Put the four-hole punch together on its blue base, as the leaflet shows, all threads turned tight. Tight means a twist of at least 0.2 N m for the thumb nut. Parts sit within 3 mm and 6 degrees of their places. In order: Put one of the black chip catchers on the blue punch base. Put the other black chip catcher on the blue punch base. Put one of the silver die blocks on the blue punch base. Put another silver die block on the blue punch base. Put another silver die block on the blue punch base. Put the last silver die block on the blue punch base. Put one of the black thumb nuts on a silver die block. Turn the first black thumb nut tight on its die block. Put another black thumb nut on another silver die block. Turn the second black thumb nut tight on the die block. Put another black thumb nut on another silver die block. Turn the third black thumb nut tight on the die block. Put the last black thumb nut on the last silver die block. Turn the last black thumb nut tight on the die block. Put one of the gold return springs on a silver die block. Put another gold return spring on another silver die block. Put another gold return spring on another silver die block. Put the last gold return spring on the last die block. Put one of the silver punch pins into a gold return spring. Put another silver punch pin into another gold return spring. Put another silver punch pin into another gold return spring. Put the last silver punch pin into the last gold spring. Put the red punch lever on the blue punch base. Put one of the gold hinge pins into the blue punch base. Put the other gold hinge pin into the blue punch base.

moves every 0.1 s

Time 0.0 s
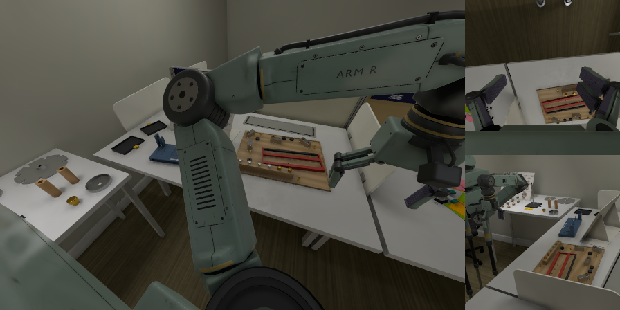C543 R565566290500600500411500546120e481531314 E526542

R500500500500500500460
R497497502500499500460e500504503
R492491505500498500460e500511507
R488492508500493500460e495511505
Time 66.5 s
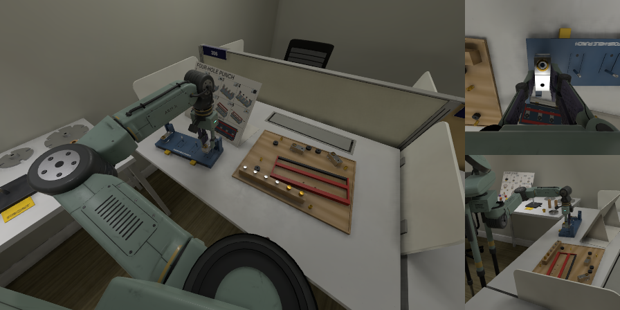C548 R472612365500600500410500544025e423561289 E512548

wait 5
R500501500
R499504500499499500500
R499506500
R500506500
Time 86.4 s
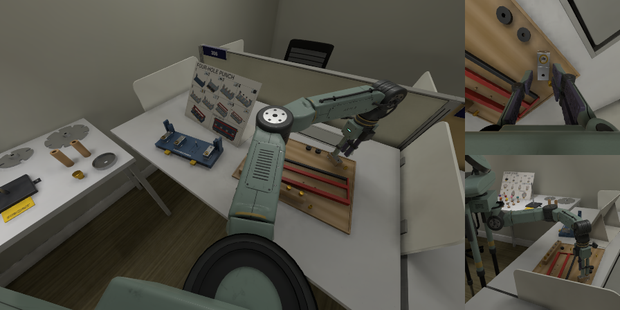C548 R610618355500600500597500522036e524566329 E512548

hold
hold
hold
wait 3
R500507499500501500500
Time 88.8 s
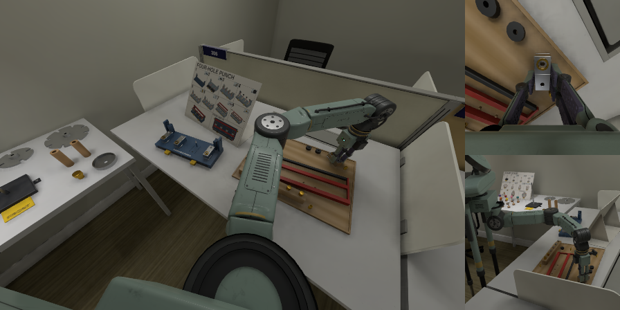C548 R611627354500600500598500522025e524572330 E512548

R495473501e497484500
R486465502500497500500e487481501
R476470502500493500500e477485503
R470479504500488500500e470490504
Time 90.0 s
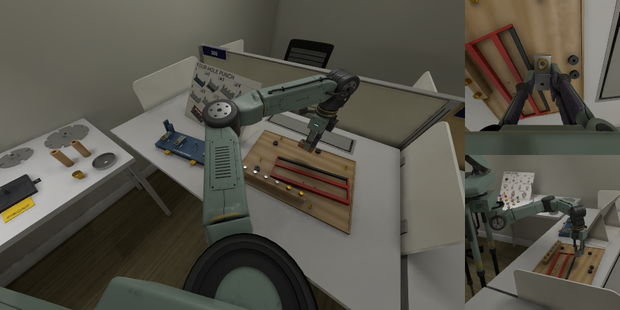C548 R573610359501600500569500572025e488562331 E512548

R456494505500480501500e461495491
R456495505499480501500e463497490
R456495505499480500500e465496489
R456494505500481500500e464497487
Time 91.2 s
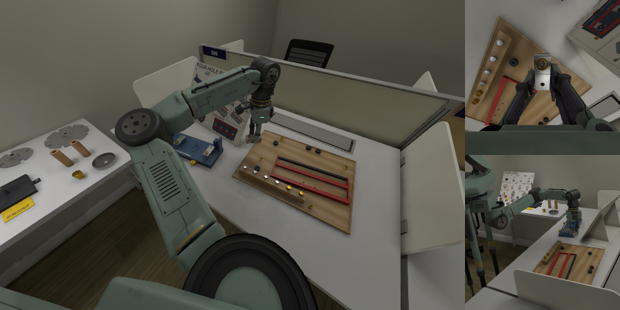C548 R518604366500600500489500599025e446559314 E512548

R457494505500481501500e478498481
R456495505500480500500e479497480
R456495505500480500500e480497480
R456495505500480500500e483498482
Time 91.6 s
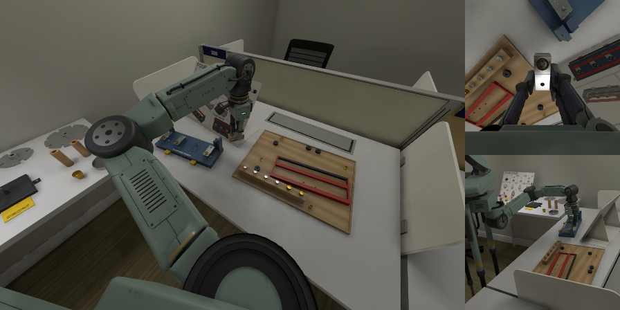C548 R500602368500600500462500592025e437558306 E512548

R456495505500480501500e484496481
R456495505500480501500e486496482
R457495505500480500500e487497483
R462496504500481500500e489498485
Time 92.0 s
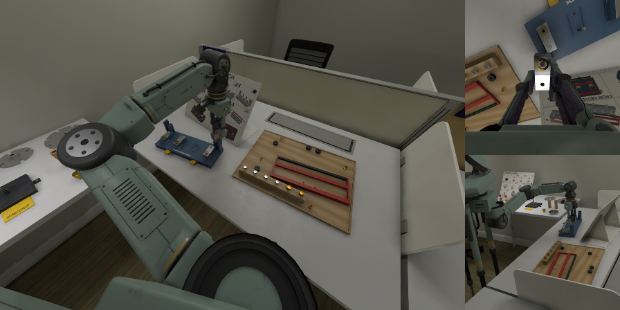C548 R482601370500600500437500578025e431557298 E512548

R464498504500480500500e491498487
R467500503500480501500e493497489
R469501503500481501500
R471503503500482500500
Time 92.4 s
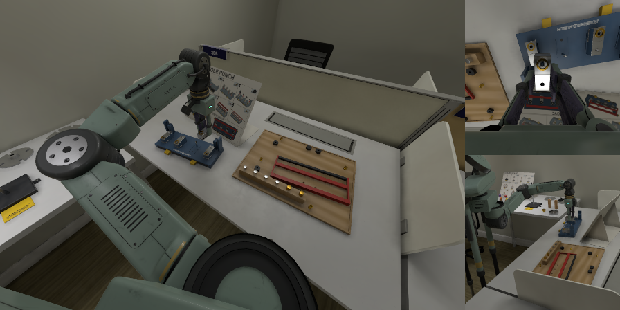C548 R468601372500600500418500557025e427556293 E512548

R473507503500484500500
R471515503500489500500
R472521503e493509493
R480523502e495509496
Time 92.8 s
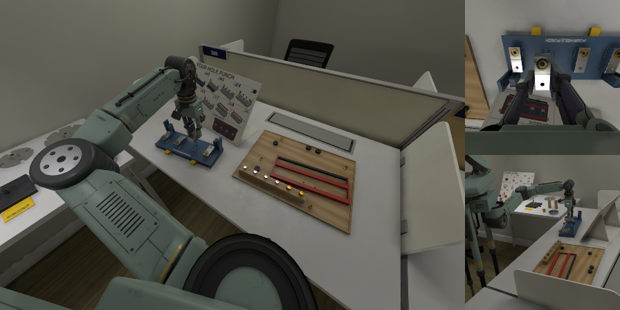C548 R457607373500600500410500544025e424560290 E512548

R491519501
R499511500
R500503500
hold
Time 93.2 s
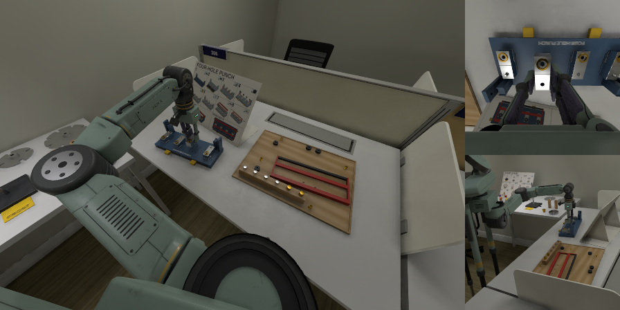C548 R454612374500600500410500544025e423562290 E512548

hold
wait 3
R499502500
R499505500
R500507500
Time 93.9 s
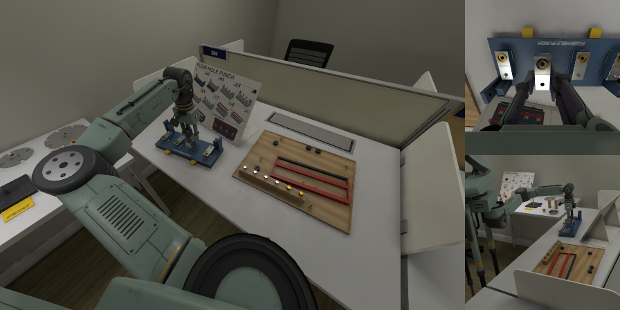C548 R454613374500600500410500544025e423563290 E512548

R501506500
R502506501
R502507501
R499505500
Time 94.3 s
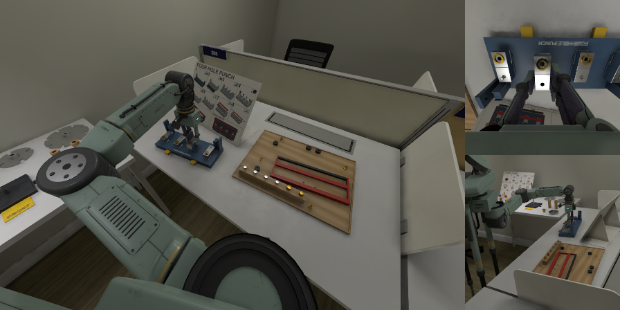C548 R454616374500600500410500544025e423565290 E512548

R497502499500500500500
R497503499
R499503499
hold
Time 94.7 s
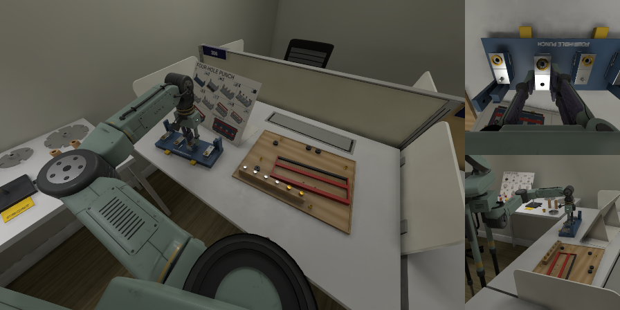C548 R454617374500600500410500544025e423565289 E512548

R500499500
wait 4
R499499500
hold
hold
R499505500
R500510500
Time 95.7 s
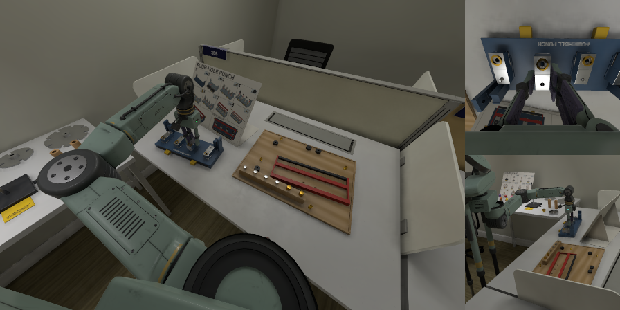C548 R454618374500600500410500544025e423566290 E512548

R500512500e499504499
R500509500e500500500
R499506500
R499505500
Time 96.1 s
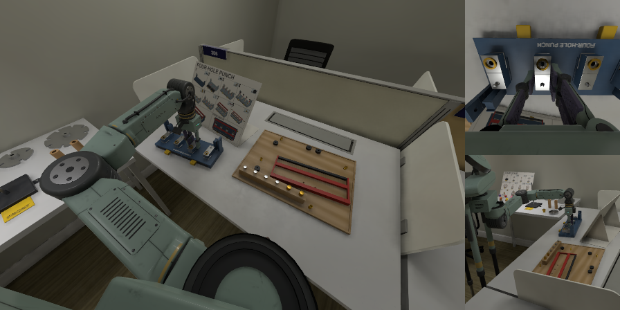C548 R454622374500600500410500544025e422567290 E512548

hold
hold
R500502500500500500510
R500502500500500500507
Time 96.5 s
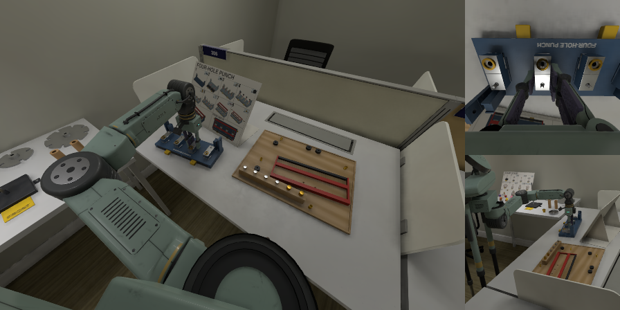C548 R454623374500600500410500544027e422567290 E512548

hold
R500500500
hold
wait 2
R500488500
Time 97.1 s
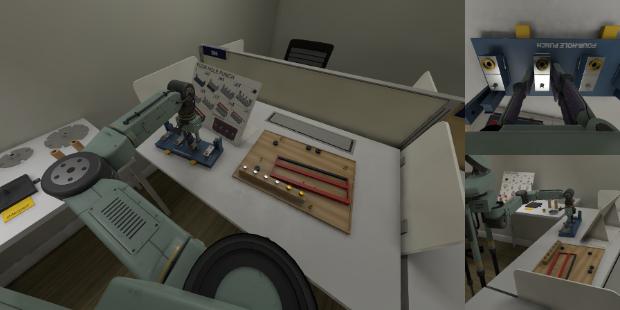C548 R454623374500600500410500544033e422568290 E512548

R501474500
R508460498
R516456496e506476503
R531463493e508476505
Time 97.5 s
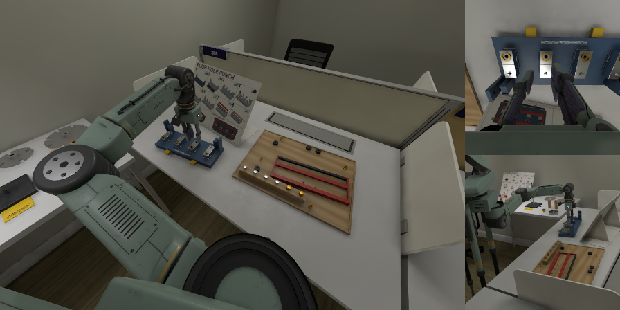C548 R457610373500600500410500544032e424561290 E512548

R543476490500499500500e509483508
R550491488e509493511
R553498488500499500500e510495513
R553502490e512496516
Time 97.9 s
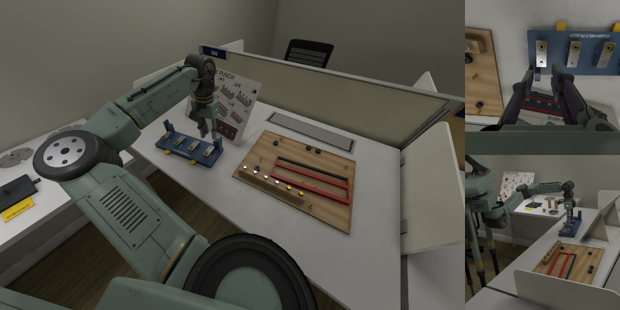C548 R476603368499600500410499543032e427556294 E512548

R553504492499499500500e515497519
R555505496499499499500e519497523
R555506500500499499500
R554505505
